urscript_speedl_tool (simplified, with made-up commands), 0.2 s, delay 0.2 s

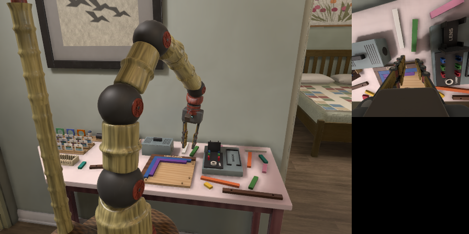R 57 516 1071, -11 99 2, 95 11 -30, 30. Base. Camera 596, 0 33 94, 100 1 0

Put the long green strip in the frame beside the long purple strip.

speedl(in_tool([0.117, 0.018, 0.064, -0.17, 0.01, 0.09]), a=5)
rq_move(196)
set_base([0.000, 0.000, 0.00])
